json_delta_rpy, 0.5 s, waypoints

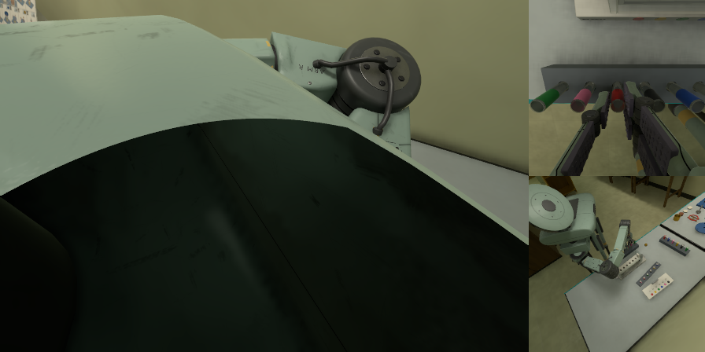R 120 401 100, 0 0 -100, 50 -86 0, 17. Base. Head 60 49. Camera 195 67 477, 33 57 -76, 87 -50 0

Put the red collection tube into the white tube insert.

{"arm": {"position": {"x": -1.1, "y": 0.4, "z": 12.4}, "rotation": {"roll": 0.1, "pitch": -0.1, "yaw": -0.9}, "grip": 0.11}, "base": {"forward": -0.1, "left": 0.1, "turn_left": 0.0}}
